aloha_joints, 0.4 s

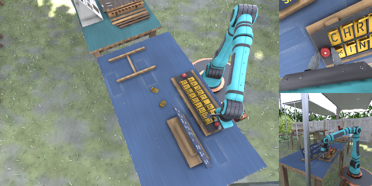R joints -37 1 105 0 74 -119, 543 357 902, 0 0 -100, -41 -91 0, 36. Base. Camera 1034 403 1918, -22 -44 -87, -80 59 -10
[-0.639, 0.019, 1.827, -0.006, 1.291, -2.078, 0.33, 0.000, 0.000, 0.000]

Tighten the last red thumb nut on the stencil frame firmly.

[-0.638, 0.019, 1.827, -0.002, 1.289, -2.846, 0.33, 0.000, 0.000, 0.000]
